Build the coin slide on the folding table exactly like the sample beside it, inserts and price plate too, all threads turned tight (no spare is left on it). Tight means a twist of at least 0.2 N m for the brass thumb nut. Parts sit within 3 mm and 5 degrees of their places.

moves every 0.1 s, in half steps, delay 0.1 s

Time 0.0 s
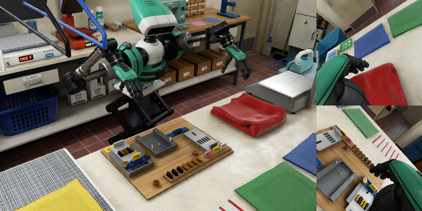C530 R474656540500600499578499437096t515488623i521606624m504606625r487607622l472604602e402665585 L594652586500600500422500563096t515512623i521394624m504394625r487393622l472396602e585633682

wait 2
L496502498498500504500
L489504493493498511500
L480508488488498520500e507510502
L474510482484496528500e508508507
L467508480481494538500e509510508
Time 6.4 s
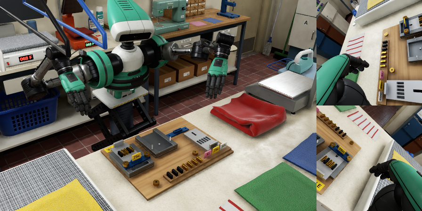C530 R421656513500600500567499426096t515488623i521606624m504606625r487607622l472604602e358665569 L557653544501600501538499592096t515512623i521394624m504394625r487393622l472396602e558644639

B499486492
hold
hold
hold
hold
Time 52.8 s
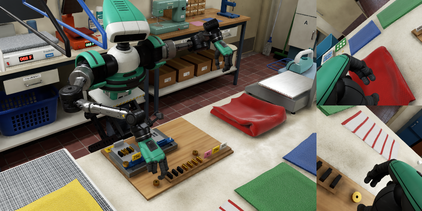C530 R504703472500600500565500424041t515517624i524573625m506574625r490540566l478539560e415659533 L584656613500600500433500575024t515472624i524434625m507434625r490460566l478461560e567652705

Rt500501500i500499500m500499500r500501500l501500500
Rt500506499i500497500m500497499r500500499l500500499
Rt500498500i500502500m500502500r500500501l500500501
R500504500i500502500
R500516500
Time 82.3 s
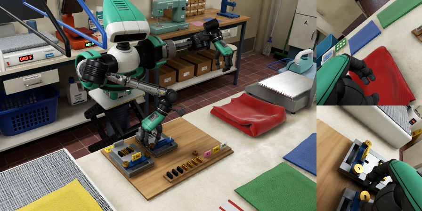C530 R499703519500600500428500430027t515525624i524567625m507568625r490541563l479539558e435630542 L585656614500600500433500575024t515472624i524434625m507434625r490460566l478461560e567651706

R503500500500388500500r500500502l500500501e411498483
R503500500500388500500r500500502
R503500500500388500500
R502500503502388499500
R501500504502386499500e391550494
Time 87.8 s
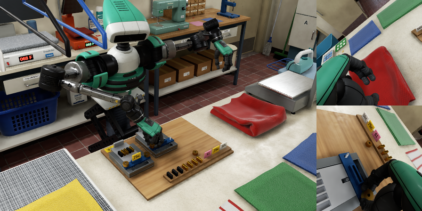C530 R500706521500600501592500461014t514529624i524554625m506562625r490542556l478541551e394639539 L584656614500600500433500575024t515472624i524434625m507434625r490460566l478461560e567652705

R498502491497588502500e526516488
R497502490498602501500e549496488
R497502490498612501500e575476489
R495502491498614501500e593470493
R495502491498614504500e606476496
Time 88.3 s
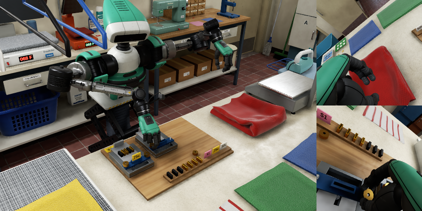C530 R500706520501600501530500405014t515529624i524555625m506562625r490542556l478541551e407637537 L585656614500600500433500575024t515472624i524434625m507434625r490460566l478461560e567652705

R494502492498614504500i498496499r500501499l500501500e610486501
R492500493500616503500e603494506
R492502496500616503500e599494514
R490500497501614504500e591502516
R492500499501612504500e581518513
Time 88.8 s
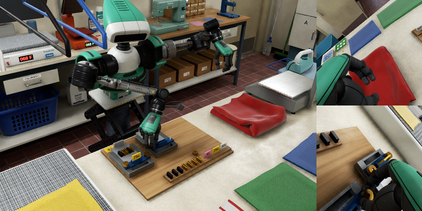C530 R500706519501600500436501423014t515529624i524555625m506562625r490543556l478542551e432635539 L585656614500600500433500575024t515472624i524434625m507434625r490460566l478461560e567652705

R493500501502610503500e568520513
R491500502501604502500e559512515
R494500502501586502500e545512513
R495500504501564502500t501515496i500497499e531502511
R495498504501538502500t501507499i500499500m500497499
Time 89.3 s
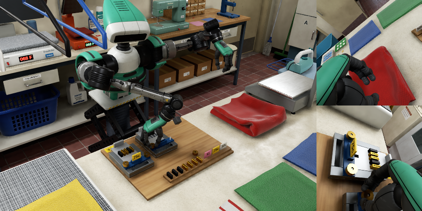C530 R499706519500600500400500493014t514529624i524555625m506562625r490543556l478542551e445638542 L585656613500600500433500575024t515472624i524434625m507434625r490460566l478461560e567651705

Rt500499500i500501500m500499500
R497496502t500499500m500501500
R497494502t500499500i499502500m500502500
R498492501t500499500i499502500m500503500
R500488503t500497500i500504500m500504500
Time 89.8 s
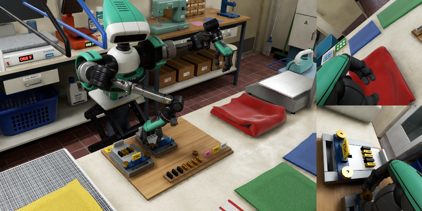C530 R498705519500600500400500500020t515525625i523558626m506564625r490543556l478542551e446638543 L584656613500600500433500575024t515472624i524434625m507434625r490460566l478461560e567652705

R500488503500490500500t500497499i500511499r500498504l501498503
R500490500500474500500i500510500m500502500l500499503
R500496497500450500500t500501500r500498507l500499504e484476502
R502498499502426499500t500503500i500502500r500500504
R502498499500406497500r500500502
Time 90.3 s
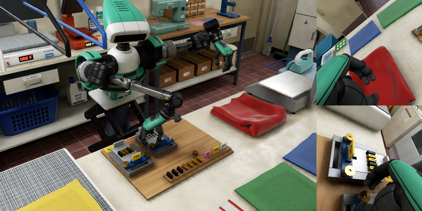C530 R499704519500600500405500468028t515524624i523568625m506567625r490541562l478540555e443633543 L585656613500600500433500575024t515472624i524434625m507434625r490460566l478461560e567651706

R502500499499396498500r500500502l501498503e444470493
R502500499500390500500
R503500500500388500500r500500502l501499503
R503500500500388500500r500500502e402504482
R501500502500388500500
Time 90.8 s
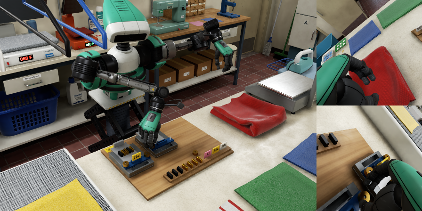C530 R499704519500600500463500407027t515526624i523568625m506567625r490541565l479539559e429629541 L585656614500600500433500575024t515472624i524434625m507434625r490460566l478461560e567651705

R502500503502388499500e389534485
R502500503502386499500
R501500502500386497500
R500502503502388499500
R500500503502396499500
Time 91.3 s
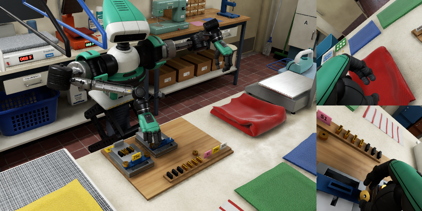C530 R500704520499600500566501425027t515526624i523568625m506567625r490540566l479539559e399639538 L584656614500600500433500575024t515472624i524434625m507434625r490460566l478461560e567651706

R500500500500404497500
R500500500500410497500
R498500501502414499500
R498498501503414500500e507542489 Le500498500
R497498500503408500500e523556484
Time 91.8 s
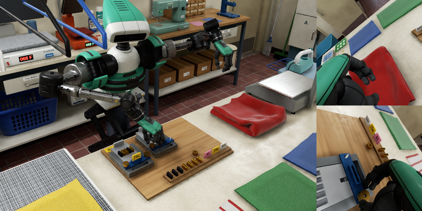C530 R500703520499600499600501495027t515526624i523568625m506567625r490540566l479539559e393647538 L584656614500600500433500575024t515472624i524434625m507434625r490460566l478461560e567651706

R496502498503396500500
R497498500502388499500
R497500502502386499500
R497498502502386499500e599506487 Le501508494
R498498501502386499500
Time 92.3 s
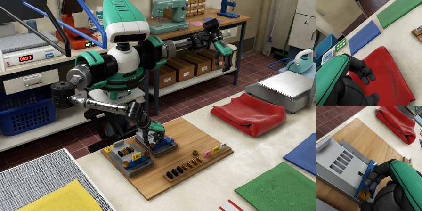C530 R499704520500600500563500578027t515526624i523568625m506567625r490540566l479539559e410654533 L584656614500600500433500575024t515472624i524434625m507434625r490460566l478461560e567651706

R499498498500384500500e616494503
R497500500498384501500
R496498498498388501500e606488519
R498500497498396501500
R499498498498402501500e575470525
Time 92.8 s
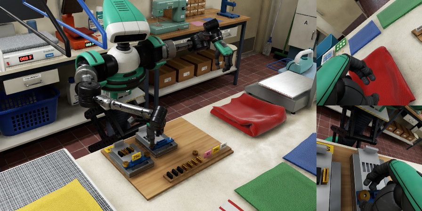C530 R499703520501600501471500596027t515526624i523568625m506567625r490540566l479539559e436653536 L585656613500600500433500575024t515472624i524434625m507434625r490460566l478461560e567651705

R499500498497412502500e559450527
R498496497497428502500e544448524
R498498497498460501500
hold
R498500497498498501500
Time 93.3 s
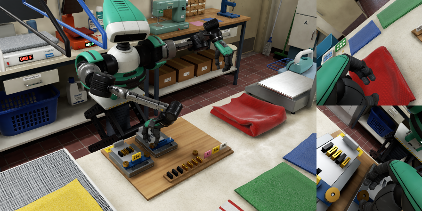C530 R498704520500600500428500570027t515526624i523568625m506567625r490540566l479539559e445645540 L585656614500600500433500575024t515472624i524434625m507434625r490460566l478461560e567651705

hold
hold
R501502502
R501506502t500502500i500498500m500497500
R503510500t500504500i500496500m500495500
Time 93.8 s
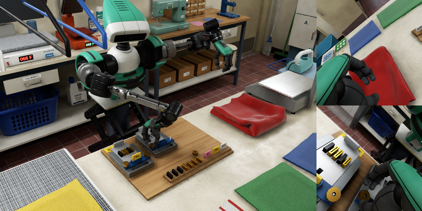C530 R498704520500600500428500569026t515526624i523568625m506567625r490540566l479539559e446646541 L585656614500600500433500575024t515472624i524434625m507434625r490460566l478461560e567651705

R502508499t500504500m500495500
R500506500t500499500i500496500m500494499
R500506500i500496500m500499499
Ri500496500
Ri500496500
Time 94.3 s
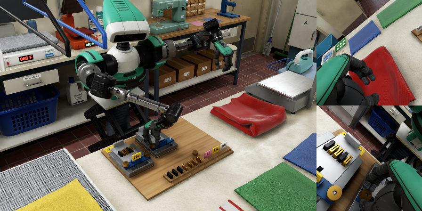C530 R499706520500600500428500570021t515526624i523562625m506563625r490540566l479539559e446647541 L584656614500600500433500575024t515472624i524434625m507434625r490460566l478461560e567651706

Ri501500500
Rt501509498i500497499m500496499r500500499l500500499
R500500500500506500500t502517495i499493497m499492497r500500497l501500498e501492502
R500500500500514500500t502522493i498490496m499490496l501500497e497496500
R500500500500532500500r500500497
R501498502500552500500t501517496i498492498r500500497l501500497
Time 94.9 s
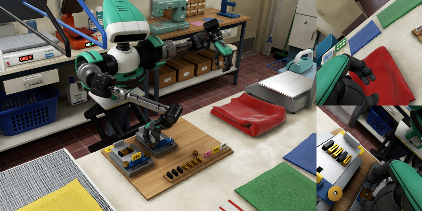C530 R499706520500600500433500574016t515530623i524560624m506562625r490540563l479539557e445647540 L585656614500600500433500575024t515472624i524434625m507434625r490460566l478461560e567652705

R501498502500572500500t501513496i499494498m500492497r500500497e462502487
R501500502500586500500r500500497l500500498
R501500502500594500500t501513496r500501497l500500498e427492481
R501500502500596500500l500501498
R503500500499596498500i498494498r500501498e402504482
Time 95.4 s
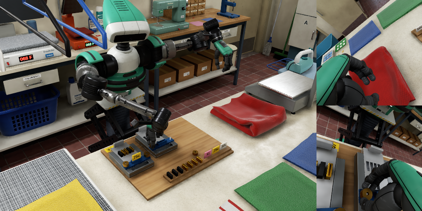C530 R499706520499600500496500600016t515530624i524560625m506562625r490541559l479539553e431646536 L584656614500600500433500575024t515472624i524434625m507434625r490460566l478461560e567651705

R503500500499596498500t501514496i498493498r500501498l500501499
R503500500500596500500l500501499e399496497
R504500499500598500500t501516495i498492497m500491496r500501499
R504502499500598500500t501519494i498491497m500490496l500501499e412484510
R503502498499596498500t501517495i499492498m500491497r499501499 Le502502499
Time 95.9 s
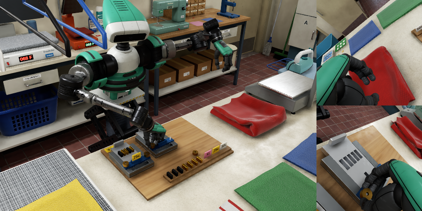C530 R499706520499600500573501569016t516530624i523560625m506561624r490542557l478541551e407645535 L584656614500600500433500575024t515472624i524434625m507434625r490460566l478461560e567651706

R503502498499596498500t501519494i499492497m499491496
R503504498500596500500t501520494i498491497m499490496l500501500
R505502496500590500500
R504502495500582500500t501520493i498492497
R501502494500580500500t502521493e493482508
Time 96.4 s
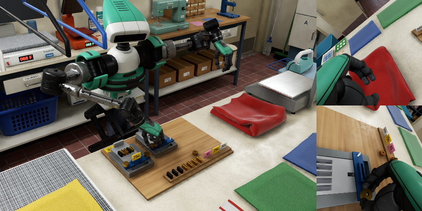C530 R499706520500600500600500495016t515529624i523558625m506561624r490543556l478542551e395639539 L584656614500600500433500575024t515472624i524434625m507434625r490460566l478461560e567652705

R501504494498580501500e496500501
R501504494498582501500e507518492
R499502493498588501500e523520487
R498502491498596501500
R498502491498598501500
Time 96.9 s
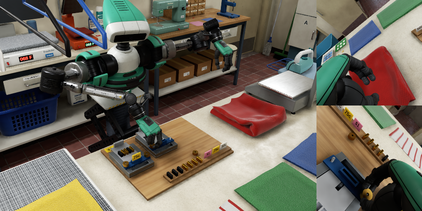C530 R499706520500600501572500430015t515529624i523559625m506561625r490543556l478542551e398641538 L584656614500600500433500575024t515472624i524434625m507434625r490460566l478461560e567652705

R498502494498598501500e581470493
R497502492500600503500
R495502494500600503500
R496502495500598503500e592490502
R495500496500594503500
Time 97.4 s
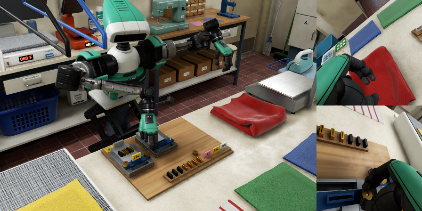C530 R499706520501600500495500400015t515529624i523558624m506561625r490543556l478542551e419636537 L585656614500600500433500575024t515472624i524434625m507434625r490460566l478461560e567652705

R496500498500578503500e573494509
R496502498500556503500
R496500498502530503500t502521493i499494498e529492508
R494500499502512503500
hold
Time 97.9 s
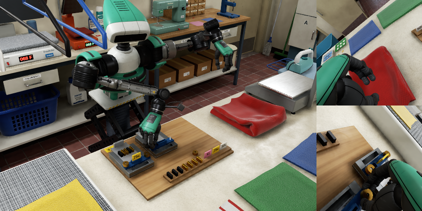C530 R499706519501600500448500415015t513529624i523558624m506561625r490543556l478542551e430634539 L585656614500600500433500575024t515472624i524434625m507434625r490460566l478461560e567652705

hold
R496500498501522502500
R496500498501544502500
R494500499501552502500
R496500501501544502500t505521493m499489495
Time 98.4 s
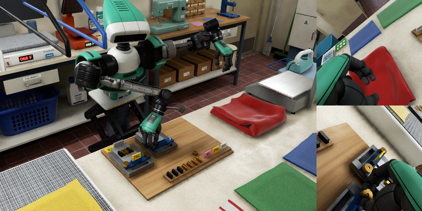C530 R499706519501600500433500426015t512529624i523558624m506562625r490543556l478542551e434636539 L585656614500600500433500575024t515472624i524434625m507434625r490460566l478461560e567652705

R496500501501528502500
hold
hold
R496500501501524502500
R496500501501544502500e525506506
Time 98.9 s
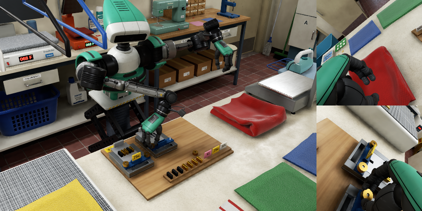C530 R499706519501600499421500439015t512529624i523557624m506562625r490543556l478542551e437637539 L585656614500600500433500575024t515472624i524434625m507434625r490460566l478461560e567652705

R496500501501550502500t507522493i499496499e531496511
R497500502503544500500
R497500502503528500500e518496506
hold
R497500502501504502500
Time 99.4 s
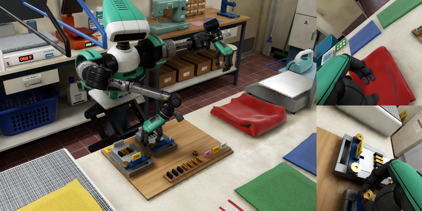C530 R499706519501600499405500468015t512530624i523557624m506562625r490543556l478542551e442637541 L585656614500600500433500575024t515472624i524434625m507434625r490460566l478461560e567651706

hold
hold
R498500504503514500500
R498500504503526500500
R498500504503534500500e516504505
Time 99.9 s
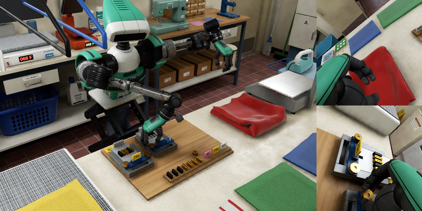C530 R499706519500600499403500474015t512530624i523557624m506562625r490543556l478542551e443638542 L585656614500600500433500575024t515472624i524434625m507434625r490460566l478461560e567651706

R498500504503536500500t508521493m499487494e519494508
R498500504501536502500
R498498504501532502500
R500500503502522499500
R498500501
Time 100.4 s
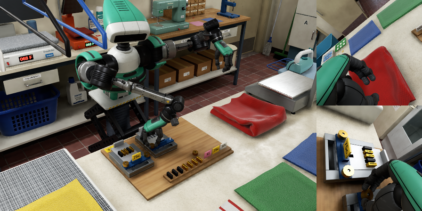C530 R499706519500600499400500502015t512530624i523557624m505563625r490543556l478542551e447638543 L585656614500600500433500575024t515472624i524434625m507434625r490460566l478461560e567652705

Rt510521493
hold
R498498501501500502500t508516495i499497499m501490495
R498498501500494500500t502505499i500499500m500496499
R498500501500490500500t500499500i500501500m499500500
R498498501t500499500i500501500m499501500
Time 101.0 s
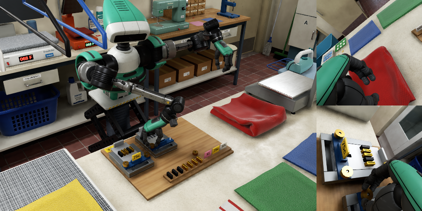C530 R499706519500600500400500501016t512529624i524557625m505563625r490543556l478542551e446638543 L585656613500600500433500575024t515472624i524434625m507434625r490460566l478461560e567652705

R498496501t500499500i500502500m500502500
Rt501499500i500502500m500503500
R500494500t501497500i500504500m500503500
R498490501
R498488501500498500500t500499500i500503500r500500501l500500501
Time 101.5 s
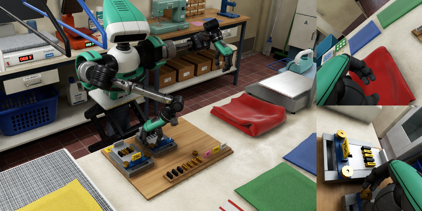C530 R498705519500600500400500499024t512525624i524561625m504567625r490543556l478542551e446638543 L585656613500600500433500575024t515472624i524434625m507434625r490460566l478461560e567652705

R499490498500488500500t501501500i500504500m501501500r500498504l501498503
R500494497500474500500t502501500i500504500r500499503l501497504
R502496499500454500500m501501500r500498506l500499504
R501498502500436500500t502500500m501500500l500500503e474474500
R501498502502422499500i500501500r500500504l500500503
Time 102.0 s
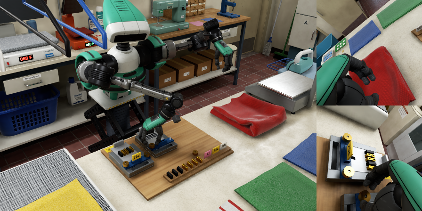C530 R499704519500600500403500476027t514525624i524567625m505568625r490540562l478540556e443634543 L585656613500600500433500575024t515472624i524434625m507434625r490460566l478461560e567652705

R502500499500416500500r500500502
R502500499500412500500r500500502l501500502e451474495
R502500499499414498500
R501500502500424500500r500500501l501500501
R501500502500438500500
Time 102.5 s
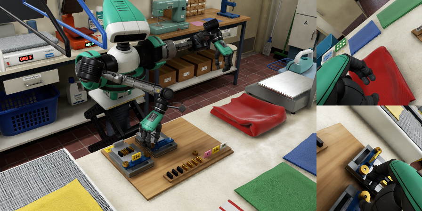C530 R499704519500600500440500420027t515525624i524567625m506568625r490540565l478540559e433629541 L585656614500600500433500575024t515472624i524434625m507434625r490460566l478461560e567652705

R500500500500462500500l500499501
R500498500
hold
hold
R498504501
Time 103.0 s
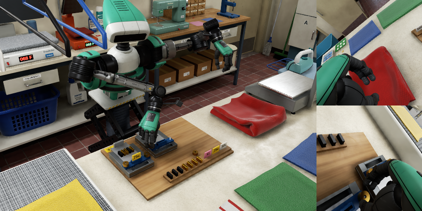C530 R499703519500600500466500406027t515525624i524567625m506568625r490540566l478539560e426629540 L585656614500600500433500575024t515472624i524434625m507434625r490460566l478461560e567652705

R497510502t500502500i500499500m500498500
R497512502t500504500i500497500m500495500
R497508502
R498506501t500498500i500497500m500495500
Rt500498500i500497500m500495500
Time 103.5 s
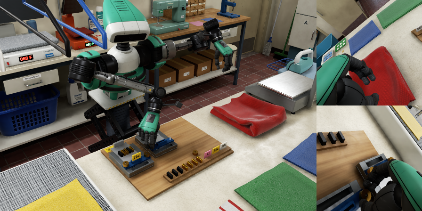C530 R499705520500600500466500406021t515527624i524565625m506563625r490540566l478539560e426629540 L585656614500600500433500575024t515472624i524434625m507434625r490460566l478461560e567652705

R500504500m500495500
Ri500497501m500501500
R501500502502500499500i500497500
Ri500495500
Ri500495500
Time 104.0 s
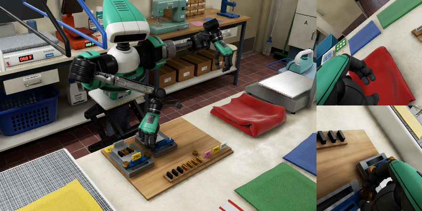C530 R499706520500600500465500406021t515525624i524560625m506562626r490540566l478539560e426630540 L584656613500600500433500575024t515472624i524434625m507434625r490460566l478461560e567652705

Rt500501500i500499500m500499500
R498500501500504500500t501511498i498496498m500495498r500500499l501500499e502510496
R498500501500510500500t502520494i498492496m500490495r500500497l501500497e506514495
R498500501500518500500e513512497
R500498500500524500500t501518495i498491497m499491496r500500497l501501497
